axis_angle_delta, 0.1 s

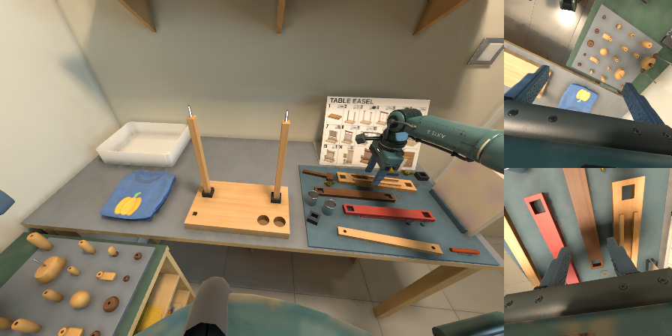R 515 -509 119, 0 0 -100, 96 -29 0, 56. L 290 300 409, 0 0 -100, 0 100 0, 110. Base. Camera 112 -14 575, 74 -13 -66, -17 -99 0

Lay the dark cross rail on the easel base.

right position: 0.1 0.0 -4.4
left position: 0.0 0.0 0.0
base: 0.0 0.0 0.0
